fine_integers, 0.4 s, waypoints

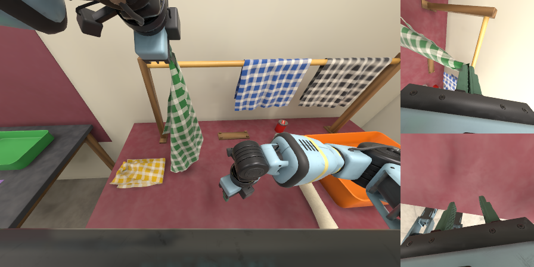R 300 -115 951, 0 1 -100, 44 -90 -1, 50. L 486 82 1344, 80 0 -60, 60 0 80, 2. Base. Head 0 45. Camera 116 0 1430, 71 0 -70, 0 -100 0
29952,-11507,95103,-30501,-7040,-32,4979,48579,8157,134368,16600,16638,8368,175,0,0,0,13,7817

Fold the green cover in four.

29944,-11503,95103,-30499,-7041,-32,4979,50382,7569,138221,15667,15718,9284,0,-1,-3,0,14,7819
